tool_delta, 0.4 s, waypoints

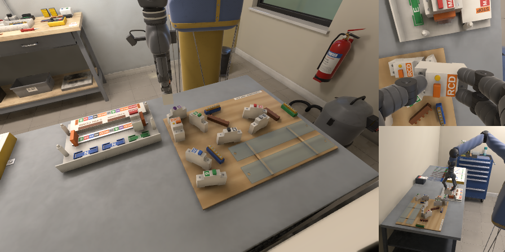R -92 299 507, 0 100 -1, -16 1 99, 39, tips 0 -31 176, 15 30 178, -15 30 178. Base. Camera 1337, -2 71 70, 100 3 0

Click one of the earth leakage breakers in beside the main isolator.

R658484509500501476485t500528489i500477493m500478493 B500500500
